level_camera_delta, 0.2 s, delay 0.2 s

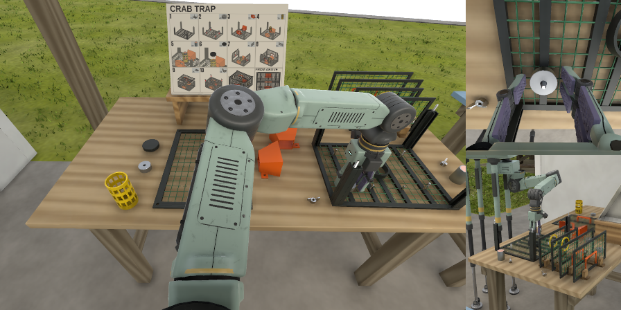R 349 519 423, 0 100 1, 100 0 -2, 54. Base. Head -24 44. Camera 549, 0 69 72, 100 0 0

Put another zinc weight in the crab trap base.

R486456504500499500500 E499500
